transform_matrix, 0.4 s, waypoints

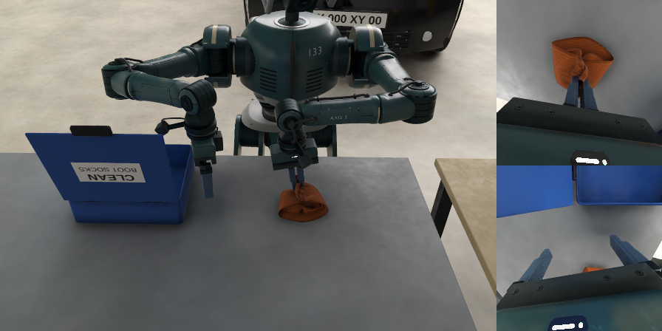R 479 -211 154, 1 0 -100, -97 -23 -1, 110. L 398 13 70, -2 15 -99, 9 -98 -15, 6. Base. Camera 1330 -73 831, -80 -3 -60, -3 100 -1
right matrix: 0.227 -0.974 0.006 0.479 -0.974 -0.227 0.004 -0.211 -0.003 -0.007 -1.000 0.154; gripper: 0.110
left matrix: 0.995 0.093 -0.025 0.398 0.096 -0.984 0.147 0.013 -0.010 -0.149 -0.989 0.070; gripper: 0.006
base: 0.000 0.000 0.000

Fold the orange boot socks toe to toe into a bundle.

left matrix: 0.998 0.063 -0.021 0.399 0.066 -0.985 0.159 0.002 -0.010 -0.160 -0.987 0.051; gripper: 0.005
